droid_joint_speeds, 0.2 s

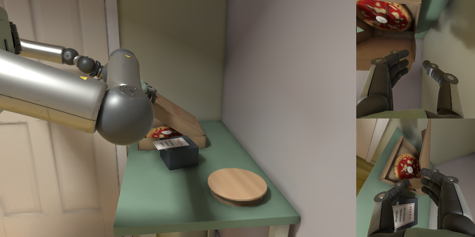R joints 69 17 -76 112 -44 -40 127, 514 199 210, 46 70 -54, 68 11 73, 24, tips 0 -22 145, 23 20 147, 0 20 147, -23 20 147. L joints 95 111 -109 125 -17 -10 -8, 518 483 206, 87 -11 -48, 14 99 3, 30, tips 0 25 145, 23 -23 147, 0 -23 147, -23 -23 146. Torso joints 716. Base. Camera 357 -728 440, 28 91 -30, 96 -30 0

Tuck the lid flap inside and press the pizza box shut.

[0.00, -0.01, 0.00, -0.02, 0.00, 0.01, -0.01, 0.81, 0.000, 0.007, -0.001, 0.000, -0.005, 0.000, 0.000, 0.000, 0.000, 0.000, 0.000, 0.000, 0.01, 0.04, 0.10, 0.06, -0.13, -0.01, 0.17, 0.76, 0.000, 0.000, 0.000, 0.000, -0.005, -0.003, 0.000, 0.000, 0.000, 0.000, 0.000, 0.000, 0.001, 0.000, 0.000, 0.00]
